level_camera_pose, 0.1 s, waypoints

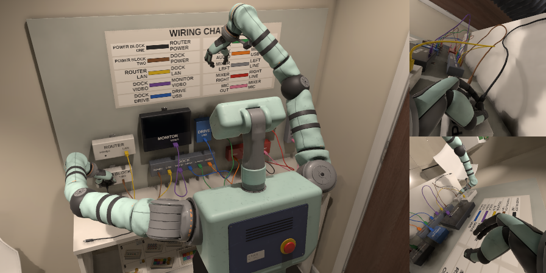R 54 300 1116, 13 84 53, -98 18 -6, 31, tips 13 17 105, 17 61 105, 4 61 105. L -423 829 1055, -12 94 33, -94 0 -34, 0, tips 17 -32 90, 16 -47 92, 6 -38 52. Base. Camera 921, 0 48 88, 100 -1 0
R513575529513584553402518494031t500500500i500500500m500500500 L394707514488594533406500466000t500500500i500500500m500500500 B500500500

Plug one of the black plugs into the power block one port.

R513575530512584552402518493031t500499499 L393707516488593533406500466000t501481486i504520484
